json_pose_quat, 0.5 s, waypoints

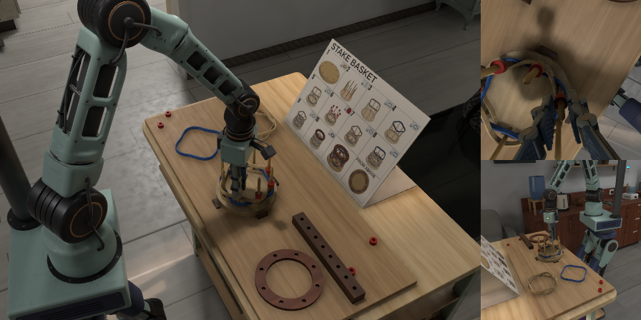R 405 156 945, -1 0 -100, -61 -80 0, 17. Base. Camera 164 -657 1874, 21 68 -70, 96 -29 0
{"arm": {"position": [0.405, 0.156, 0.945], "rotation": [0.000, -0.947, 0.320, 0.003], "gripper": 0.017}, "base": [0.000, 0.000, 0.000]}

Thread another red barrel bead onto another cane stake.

{"arm": {"position": [0.405, 0.156, 0.925], "rotation": [0.003, -0.947, 0.320, 0.001], "gripper": 0.000}}
